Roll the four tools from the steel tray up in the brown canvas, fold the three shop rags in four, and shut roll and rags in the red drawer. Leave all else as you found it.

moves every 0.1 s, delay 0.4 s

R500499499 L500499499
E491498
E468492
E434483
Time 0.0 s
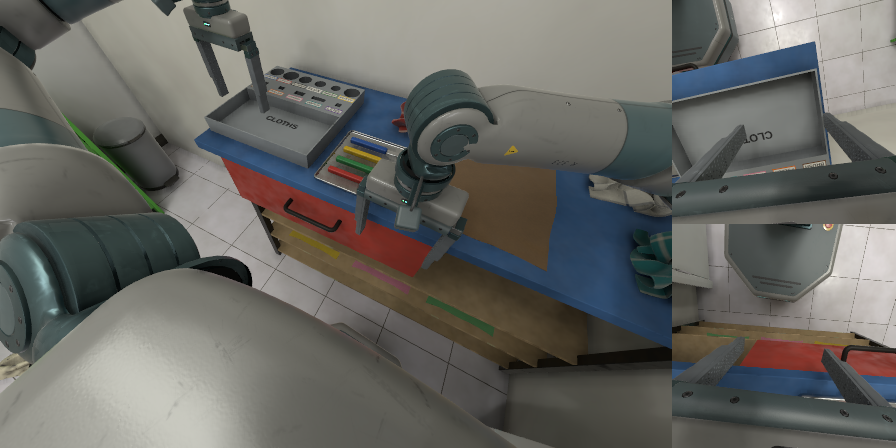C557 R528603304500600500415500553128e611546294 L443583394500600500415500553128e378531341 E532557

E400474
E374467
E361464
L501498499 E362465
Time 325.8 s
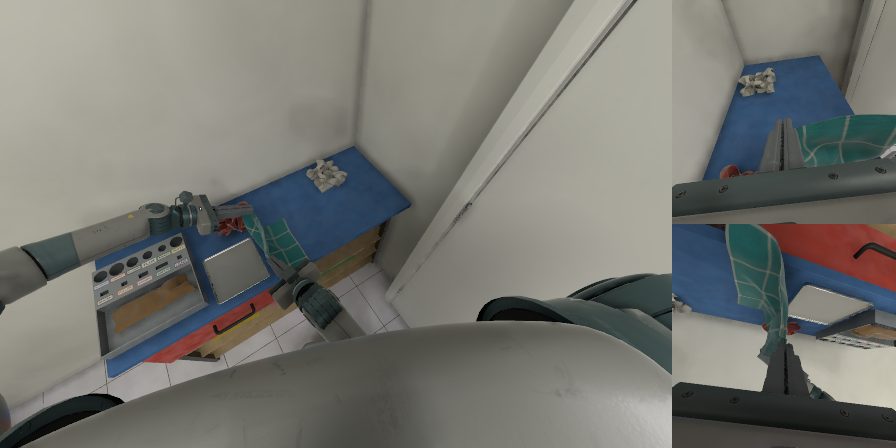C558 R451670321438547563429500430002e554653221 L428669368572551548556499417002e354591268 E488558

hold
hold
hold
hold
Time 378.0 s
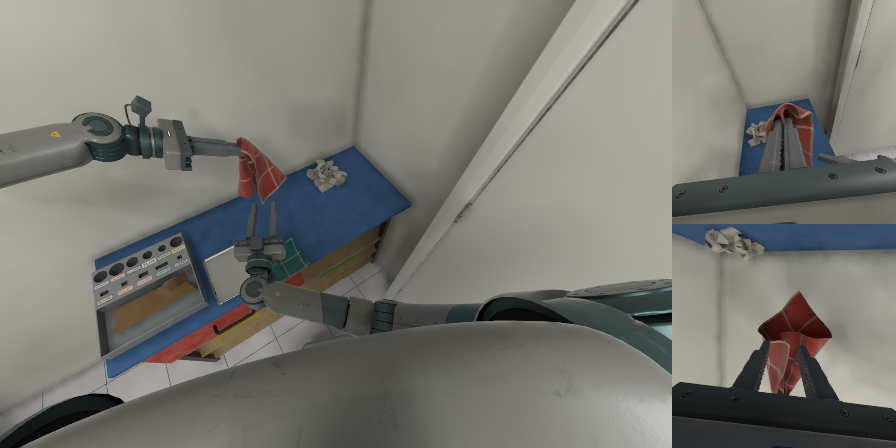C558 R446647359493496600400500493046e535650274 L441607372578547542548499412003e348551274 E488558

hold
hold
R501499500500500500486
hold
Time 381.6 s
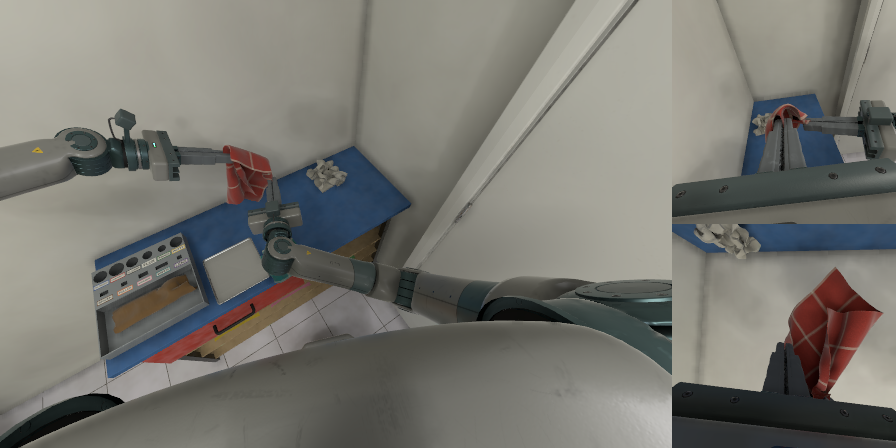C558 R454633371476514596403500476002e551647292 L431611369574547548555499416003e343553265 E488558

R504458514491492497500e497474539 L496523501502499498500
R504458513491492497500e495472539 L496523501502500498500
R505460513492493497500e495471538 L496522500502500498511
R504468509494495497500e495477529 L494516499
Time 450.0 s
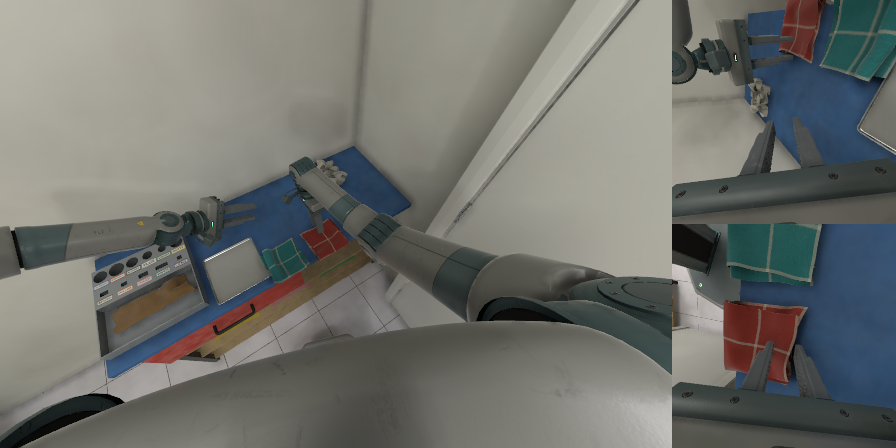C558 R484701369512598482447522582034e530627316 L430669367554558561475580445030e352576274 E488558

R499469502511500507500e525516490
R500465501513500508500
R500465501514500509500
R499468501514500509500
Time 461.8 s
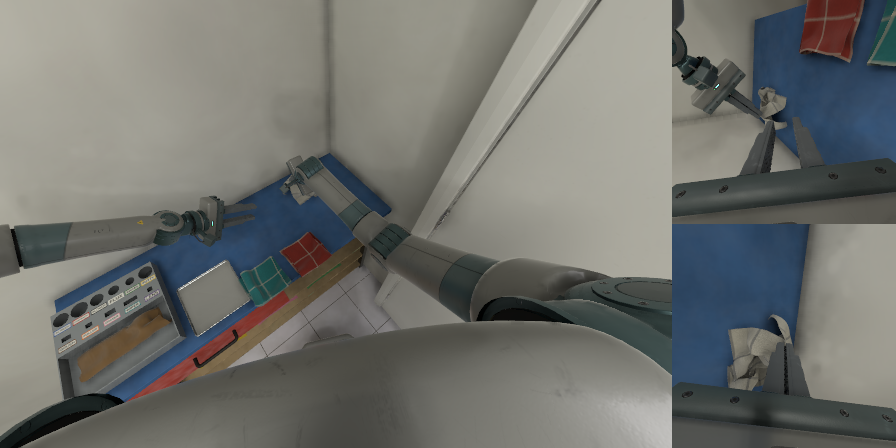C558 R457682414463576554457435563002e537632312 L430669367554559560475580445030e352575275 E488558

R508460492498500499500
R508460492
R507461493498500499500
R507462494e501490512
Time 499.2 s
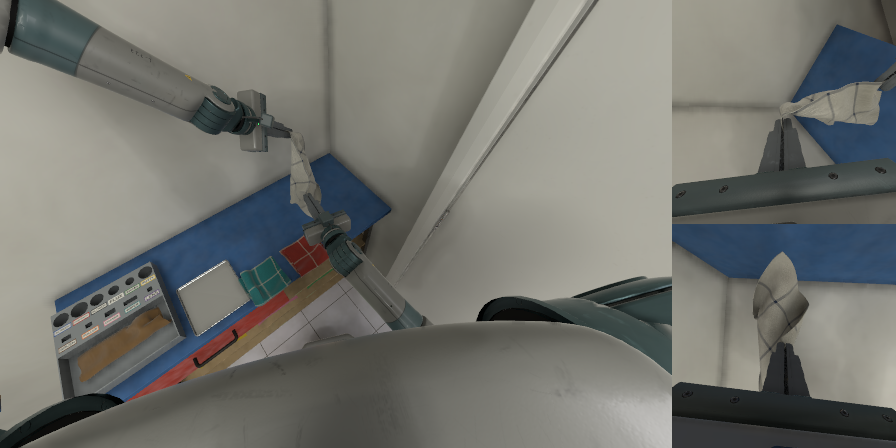C558 R478650368455518588411496455002e567656250 L466615398538568562499568427002e400507313 E488558

R524484478500502504500e517495477 L504518492
R523483480500502504500e514495478 L505521492
R523482480500502504500 L505522491
R523482481500502505500 L505522492501500500500
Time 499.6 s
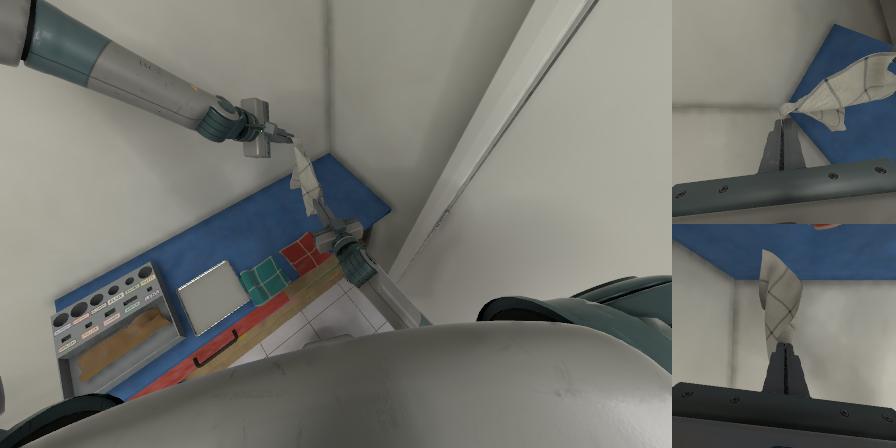C558 R486647361456518588410492457002e574655242 L467619397538568562499568427002e399511314 E488558

R523481480500502505500 L505522491e493527505
R523482480500503505500 L505522491501500499500e490531504
R522482481500503504500 L505521491e487532502
R516487486500502503500 L503515493e489526501
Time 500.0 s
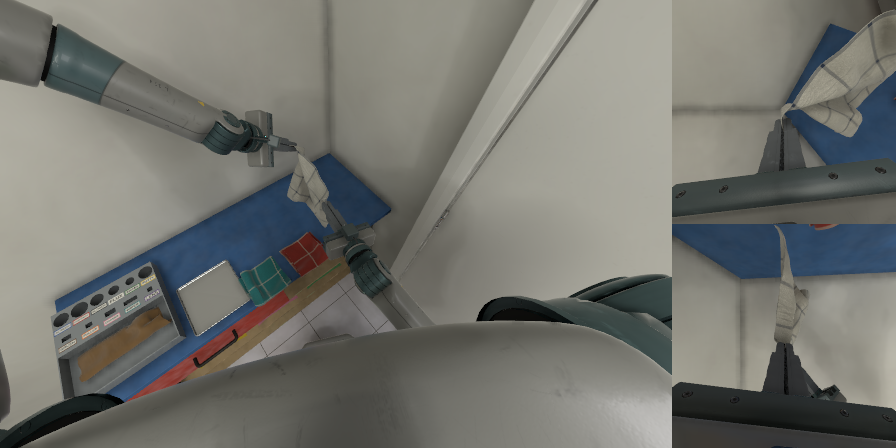C558 R493643355457516589410489458002e580653235 L468624395539568563498568427002e398516316 E488558

Le494516501
hold
hold
hold
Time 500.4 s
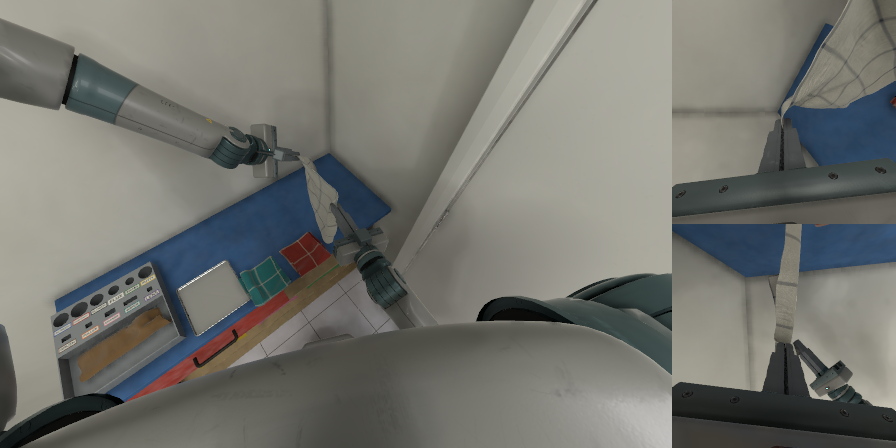C558 R501637348459515590409484461002e584651228 L470632392539567563499569428002e396525317 E488558

hold
L500499499
hold
hold
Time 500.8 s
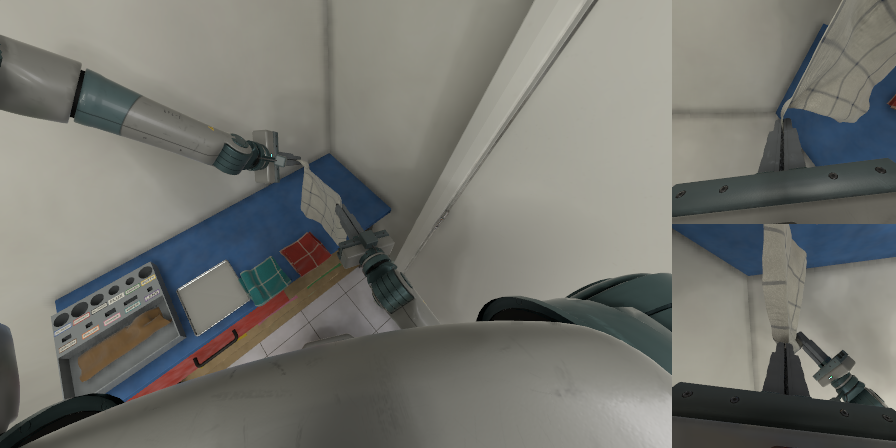C558 R503635347459514590409482462002e585650225 L471635392539567563499569428002e394528317 E488558

hold
hold
hold
hold
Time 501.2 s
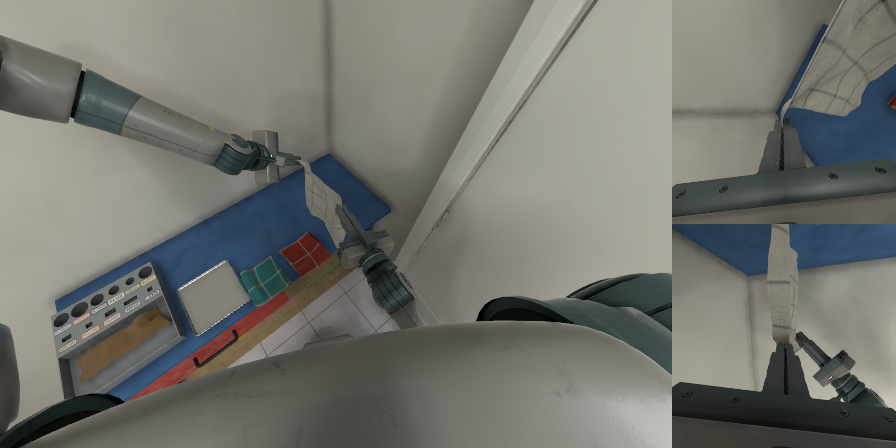C558 R503635347459514590409482462002e585650225 L471635392539567563499569428002e394529317 E488558

hold
hold
hold
hold
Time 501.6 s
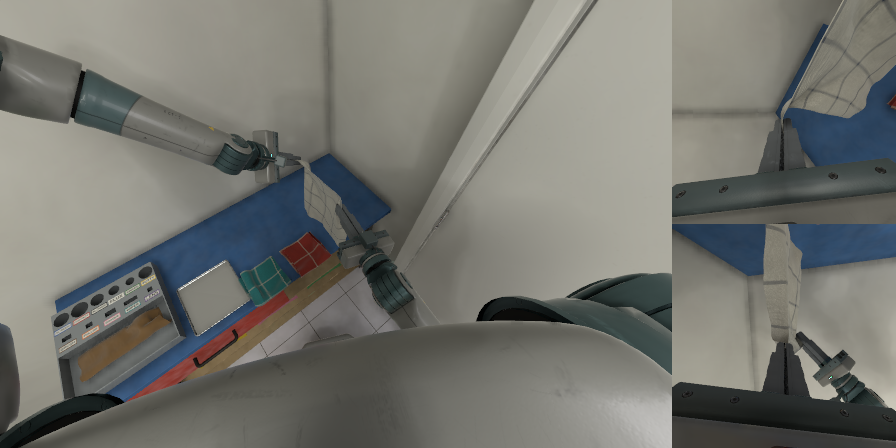C558 R503635347459514590409482462002e585650225 L471635392539567563499569428002e394529317 E488558

hold
hold
hold
hold
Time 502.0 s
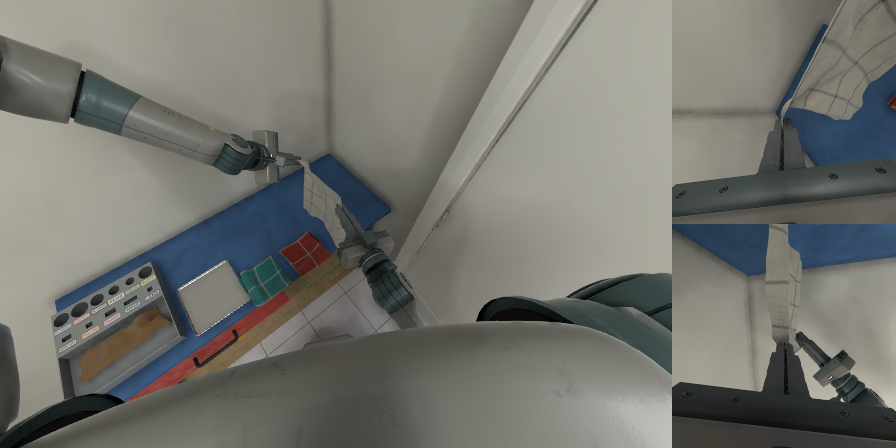C558 R503635347459514590409482462002e585650225 L471635392539567563499569428002e394529317 E488558

hold
hold
hold
hold
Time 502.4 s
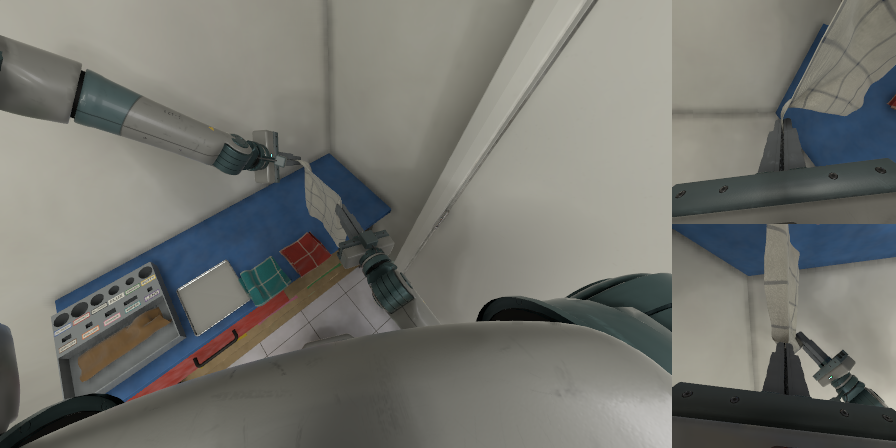C558 R503635347459514590409483462002e585650225 L471635392539567563499569428002e394529317 E488558

hold
hold
hold
hold
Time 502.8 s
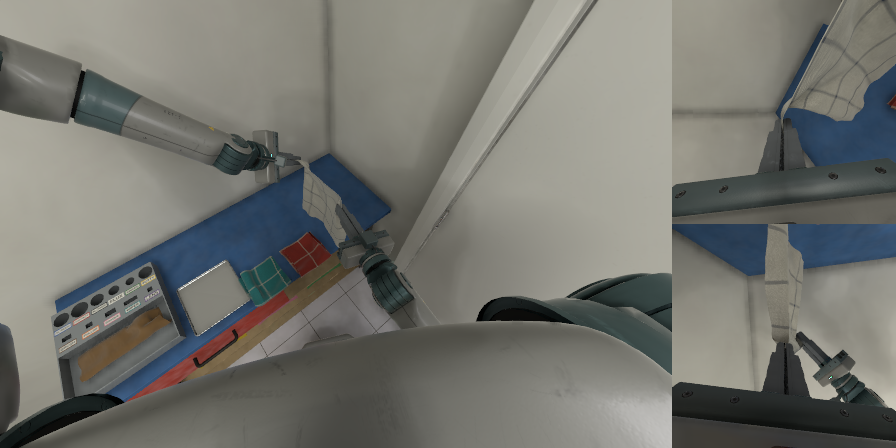C558 R503635347459514590409483462002e585650225 L471635392539567563499569428002e394529317 E488558

hold
hold
hold
hold
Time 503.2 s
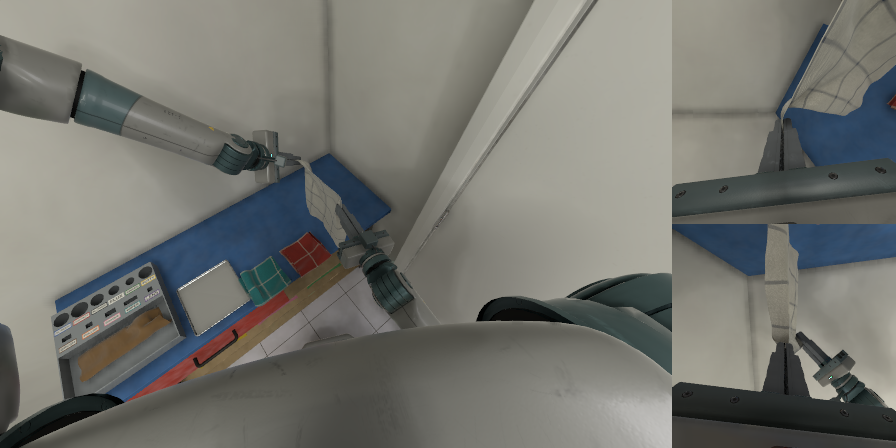C558 R503635347459514590409483462002e585650225 L471635392539567563499569428002e394529317 E488558

hold
hold
hold
hold
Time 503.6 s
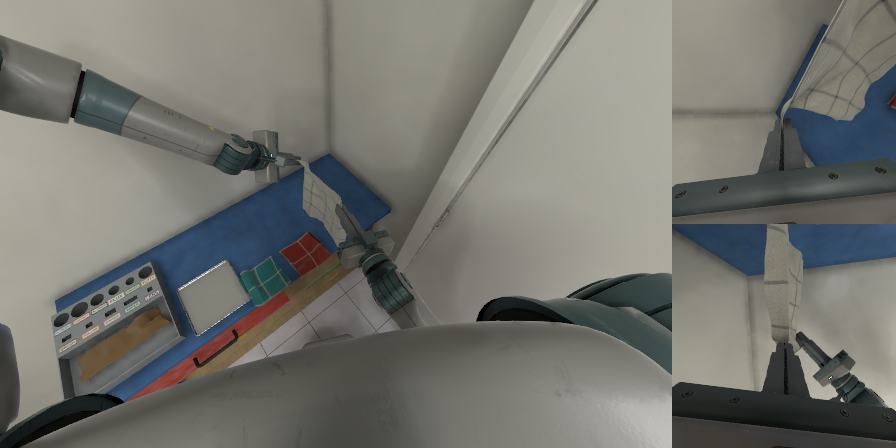C558 R503635347459514590409483462002e585650225 L471635392539567563499569428002e394529317 E488558

hold
hold
hold
hold
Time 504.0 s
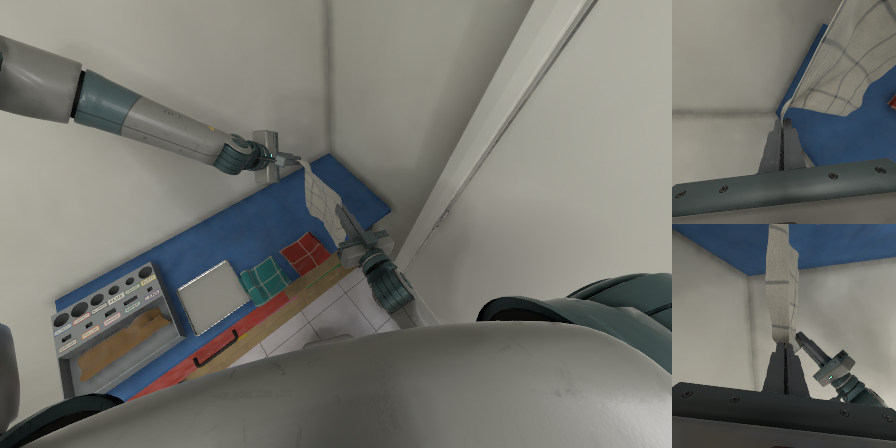C558 R503635347459514590409483462002e585650225 L471635392539567563499569428002e394529317 E488558

hold
hold
hold
hold
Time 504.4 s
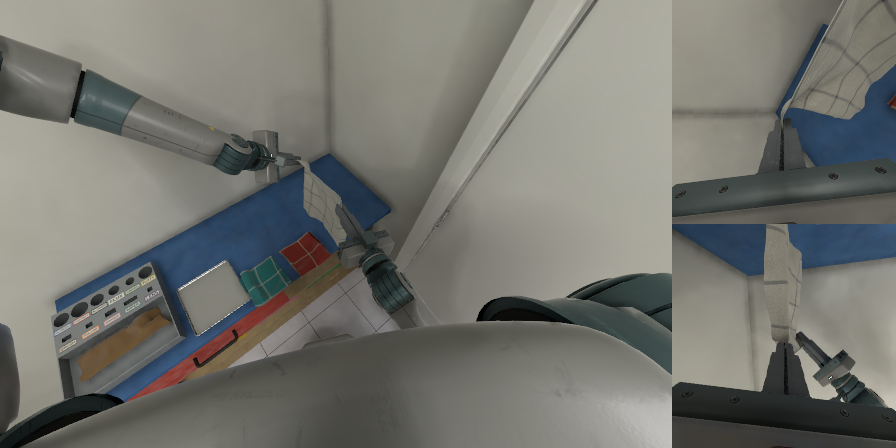C558 R503635347459514590409483462002e585650225 L471635392539567563499569428002e394529317 E488558

hold
hold
hold
hold
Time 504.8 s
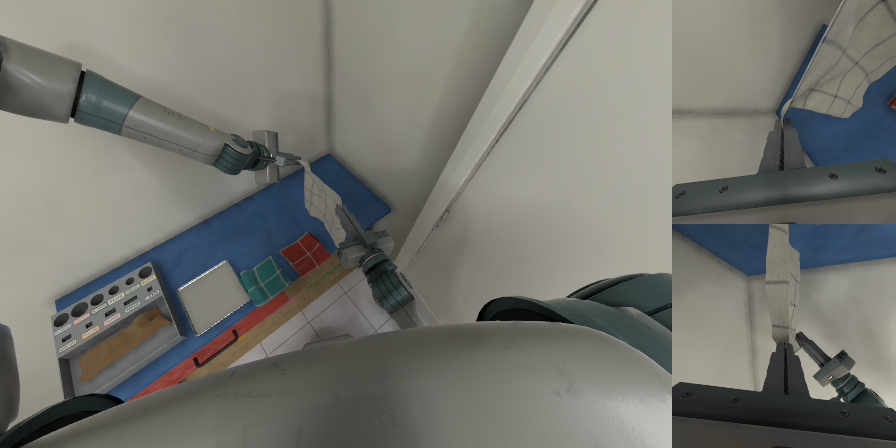C558 R503635347459514590409483462002e585650225 L471635392539567563499569428002e394529317 E488558

hold
hold
hold
hold
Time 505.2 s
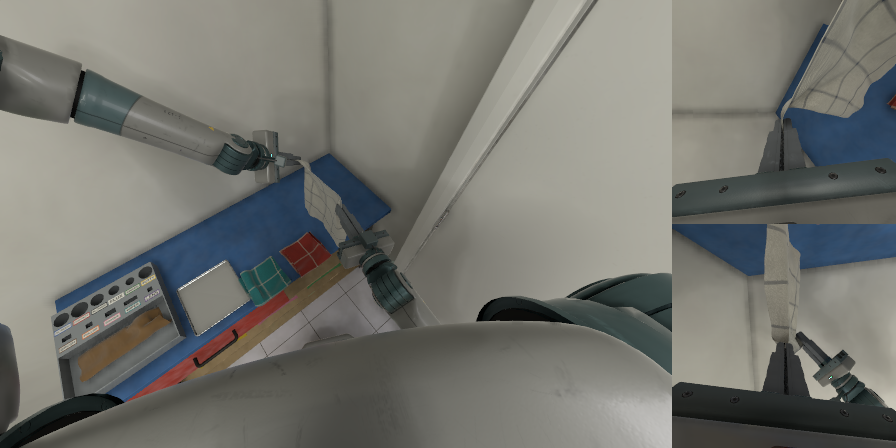C558 R503635347459514590409483462002e585650225 L471635392539567563499569428002e394529317 E488558

hold
hold
hold
hold
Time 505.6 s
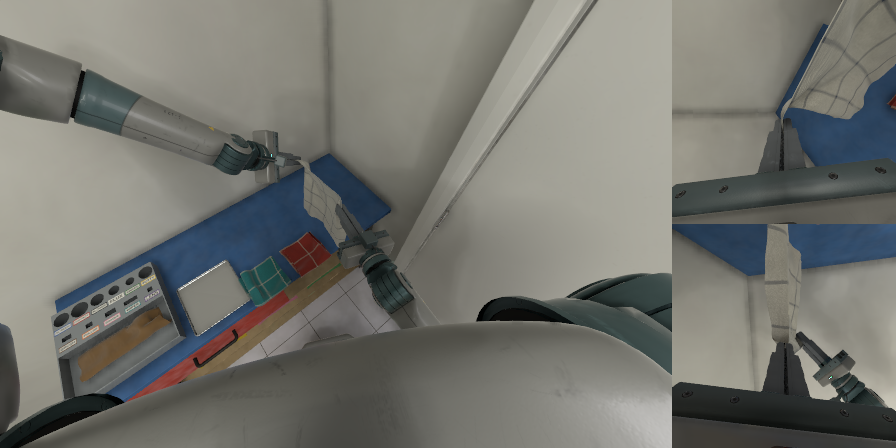C558 R503635347459514590409483462002e585650225 L471635392539567563499569428002e394529317 E488558

hold
hold
hold
hold
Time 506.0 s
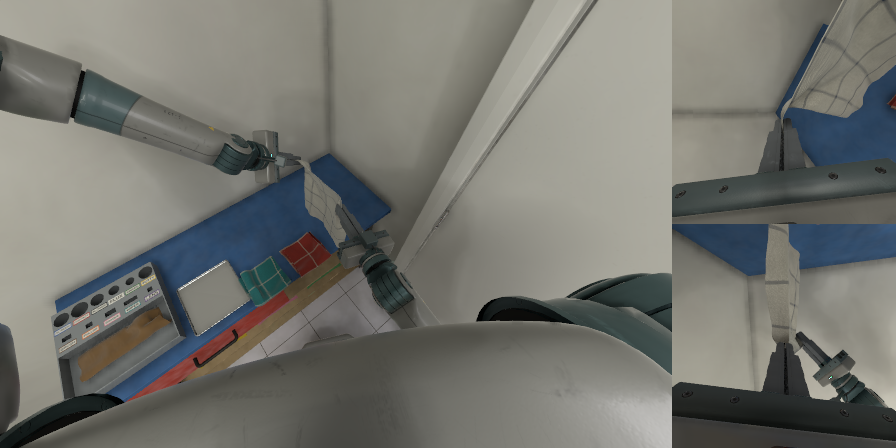C558 R503635347459514590409483462002e585650225 L471635392539567563499569428002e394529317 E488558

hold
hold
hold
hold
